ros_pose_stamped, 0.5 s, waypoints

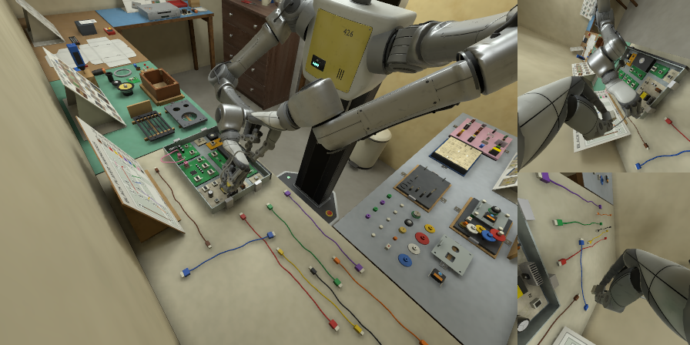R 633 79 145, 69 17 -70, -25 97 0, 5, tips 16 36 133, 18 65 135, 7 48 68, -11 46 60. L 592 141 324, 45 -3 -89, 7 100 0, 5, tips 16 -35 134, 17 -64 135, 7 -49 67, -11 -47 60. Base. Camera 896 491 760, -47 -48 -74, -77 63 7
right_pose: {position: {x: 0.6333, y: 0.0787, z: 0.1449}, orientation: {x: -0.116, y: 0.914, z: 0.046, w: 0.386}}
right_gripper: {position: 0.0047}
right_thumb: {thumb_x: 0.0162, thumb_y: 0.0357, thumb_z: 0.1334}
right_index: {index_x: 0.0176, index_y: 0.0648, index_z: 0.1351}
right_middle: {middle_x: 0.0070, middle_y: 0.0483, middle_z: 0.0676}
right_ring: {ring_x: -0.0107, ring_y: 0.0463, ring_z: 0.0600}
left_pose: {position: {x: 0.5919, y: 0.1410, z: 0.3236}, orientation: {x: 0.035, y: 0.973, z: -0.007, w: 0.229}}
left_gripper: {position: 0.0052}
left_thumb: {thumb_x: 0.0160, thumb_y: -0.0348, thumb_z: 0.1337}
left_index: {index_x: 0.0171, index_y: -0.0638, index_z: 0.1354}
left_middle: {middle_x: 0.0072, middle_y: -0.0487, middle_z: 0.0674}
left_ring: {ring_x: -0.0110, ring_y: -0.0471, ring_z: 0.0601}
base: {forward: 0.0000, left: 0.0000, turn_left: 0.000}

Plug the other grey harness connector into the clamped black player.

right_pose: {position: {x: 0.6430, y: -0.0432, z: 0.1533}, orientation: {x: -0.062, y: 0.919, z: 0.024, w: 0.388}}
right_gripper: {position: 0.0000}
right_thumb: {thumb_x: 0.0202, thumb_y: 0.0737, thumb_z: 0.1155}
right_index: {index_x: 0.0244, index_y: 0.0268, index_z: 0.1141}
right_ring: {ring_x: -0.0107, ring_y: 0.0454, ring_z: 0.0607}
left_pose: {position: {x: 0.6342, y: 0.0766, z: 0.2738}, orientation: {x: 0.018, y: 0.949, z: -0.005, w: 0.314}}
left_gripper: {position: 0.0000}
left_thumb: {thumb_x: 0.0210, thumb_y: -0.0748, thumb_z: 0.1137}
left_index: {index_x: 0.0250, index_y: -0.0253, index_z: 0.1133}
left_middle: {middle_x: 0.0071, middle_y: -0.0487, middle_z: 0.0673}
left_ring: {ring_x: -0.0110, ring_y: -0.0472, ring_z: 0.0602}
